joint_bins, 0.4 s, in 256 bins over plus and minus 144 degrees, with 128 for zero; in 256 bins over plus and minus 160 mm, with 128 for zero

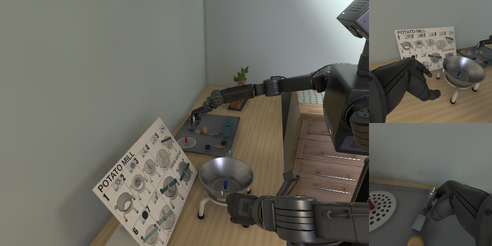R joints 64 36 -70 58 58 -39 57, 715 -252 867, 16 41 -90, 93 -37 0, 9, tips 13 24 104, 13 52 106, 6 37 53, -9 34 49, -18 34 44. L joints 66 114 -77 113 143 -45 -12, 368 412 1036, -1 -64 -77, -100 0 0, 23, tips 13 -14 104, 13 -64 105, 5 -36 62, -8 -34 56, -17 -33 50. Torso joints 720. Base. Camera 340 841 1498, 33 -82 -47, -94 -33 -7

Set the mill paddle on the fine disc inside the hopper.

131 130 129 133 128 123 129 0 128 128 128 128 128 128 128 128 128 128 129 127 128 128 128 128 128 128 128 128 128 128 73 128 128 128 128 128 128 128 128 128 128 128 128 128 128 128 128 128 128 128
